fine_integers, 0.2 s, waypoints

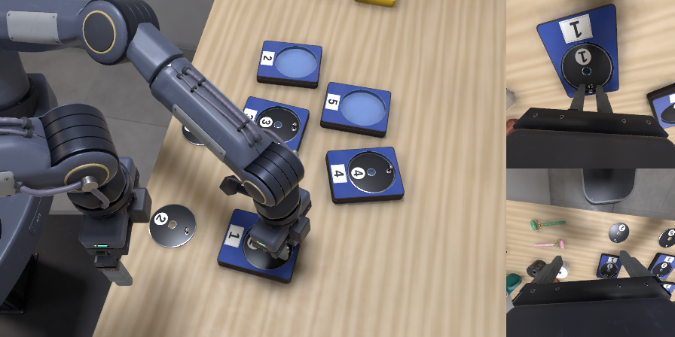R 401 -194 238, 0 0 -100, 0 100 0, 110. L 623 -128 40, 12 -8 -99, 54 84 0, 20. Camera 589 -470 887, -3 51 -86, 100 1 -2
40130,-19413,23784,-8,-31395,-21,11000,62343,-12780,4027,8396,28857,-665,2007

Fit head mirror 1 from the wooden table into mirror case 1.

40128,-19428,23789,-8,-31405,-6,11000,62368,-12781,4166,8390,28841,-660,2217
